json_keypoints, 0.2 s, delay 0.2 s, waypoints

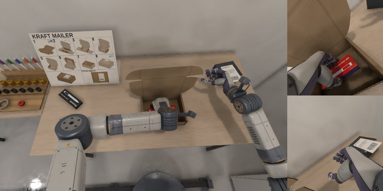R 652 -239 151, 54 73 -41, 79 -61 -6, 46, tips 15 16 125, 21 77 126, 4 77 125, -12 78 122, -28 80 110. L 521 -17 38, 2 0 -100, -100 -3 -2, 46, tips 15 -15 124, 21 -77 125, 4 -76 125, -13 -76 121, -27 -73 109. Base. Camera 253 86 728, 47 -1 -88, -5 -100 -2
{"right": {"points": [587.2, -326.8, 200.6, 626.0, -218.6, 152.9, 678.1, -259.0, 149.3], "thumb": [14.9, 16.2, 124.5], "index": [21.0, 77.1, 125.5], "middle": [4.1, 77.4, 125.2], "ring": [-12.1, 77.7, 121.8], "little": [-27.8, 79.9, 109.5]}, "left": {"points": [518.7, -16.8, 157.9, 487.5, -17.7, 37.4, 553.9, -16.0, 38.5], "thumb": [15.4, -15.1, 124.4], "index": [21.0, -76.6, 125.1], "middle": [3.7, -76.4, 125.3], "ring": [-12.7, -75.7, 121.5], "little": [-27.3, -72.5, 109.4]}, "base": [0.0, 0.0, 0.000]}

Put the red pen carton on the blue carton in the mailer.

{"right": {"points": [586.7, -327.0, 200.4, 625.4, -218.7, 152.7, 677.6, -259.2, 149.0], "thumb": [14.9, 15.5, 124.5], "index": [21.0, 76.7, 125.5], "middle": [4.0, 77.3, 125.2], "ring": [-12.2, 77.5, 121.8], "little": [-27.7, 79.8, 109.5]}, "left": {"points": [518.5, -16.7, 155.6, 488.3, -17.7, 35.0, 553.0, -15.9, 36.2], "thumb": [15.9, -14.0, 124.4], "index": [21.0, -77.2, 125.2], "middle": [3.7, -77.0, 125.4], "ring": [-12.7, -76.2, 121.5], "little": [-27.3, -73.4, 109.4]}, "base": [0.0, -0.7, 0.000]}
